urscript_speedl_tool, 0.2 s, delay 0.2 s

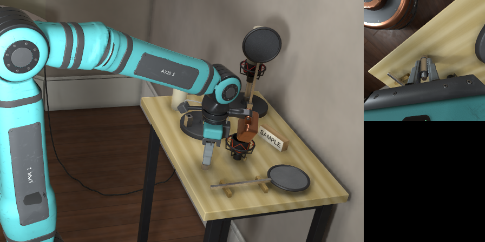R 182 907 1345, 0 100 0, 5 0 100, 17. Camera 944, 6 51 86, 99 -12 0

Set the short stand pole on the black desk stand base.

speedl(in_tool([-0.003, -0.002, -0.109, 0.00, 0.00, 0.00]), a=5)
rq_move(255)
